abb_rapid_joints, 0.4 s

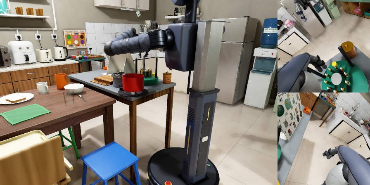R joints 109 61 -87 117 -104 82 -122, 516 -239 1133, 0 0 -100, 100 0 0, 95, tips 15 -8 124, 24 102 126, 7 101 125, -10 40 66, -22 39 60. L joints 74 37 -62 100 92 -73 -14, 514 56 1047, -3 -4 -100, -28 96 -3, 52, tips 15 -14 124, 24 -80 125, 6 -80 125, -10 -41 64, -21 -39 59. Torso joints 698. Base. Camera -848 843 1248, 83 -45 -32, -48 -88 0
T_ROB_R: MoveAbsJ [108.6,60.6,-87.4,117.5,-104.1,82.1,-122.3], vmax, fine, tool0;
T_ROB_R: g_MoveTo 94.5;
T_ROB_R: Set_thumb [14.6,-8.1,124.2];
T_ROB_R: Set_index [23.6,101.6,125.7];
T_ROB_R: Set_middle [6.7,101.2,125.3];
T_ROB_R: Set_ring [-10.0,40.0,65.8];
T_ROB_R: Set_little [-21.8,38.8,59.7];
T_ROB_L: MoveAbsJ [74.5,36.7,-61.9,100.4,92.1,-73.1,-13.9], vmax, fine, tool0;
T_ROB_L: g_MoveTo 51.6;
T_ROB_L: Set_thumb [14.5,-13.7,124.2];
T_ROB_L: Set_index [24.1,-80.3,125.3];
T_ROB_L: Set_middle [6.2,-80.2,125.5];
T_ROB_L: Set_ring [-9.8,-40.7,64.4];
T_ROB_L: Set_little [-21.2,-38.9,58.8];
Set_torso [698.2];
Set_base [0.0,0.0,0.0];

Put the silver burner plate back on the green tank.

T_ROB_R: g_MoveTo 94.4;
T_ROB_R: Set_thumb [14.7,-8.1,124.4];
T_ROB_R: Set_index [23.5,101.5,125.7];
T_ROB_R: Set_middle [6.7,101.5,125.2];
T_ROB_R: Set_ring [-10.1,40.1,65.0];
T_ROB_R: Set_little [-21.3,39.2,59.3];
T_ROB_L: MoveAbsJ [76.5,43.8,-60.7,105.9,86.2,-73.6,2.4], vmax, fine, tool0;
T_ROB_L: g_MoveTo 52.2;
T_ROB_L: Set_thumb [14.6,-13.9,124.1];
T_ROB_L: Set_index [24.0,-80.8,125.8];
T_ROB_L: Set_middle [6.2,-80.0,125.4];
T_ROB_L: Set_ring [-9.8,-40.6,65.2];
T_ROB_L: Set_little [-20.8,-39.0,59.0];
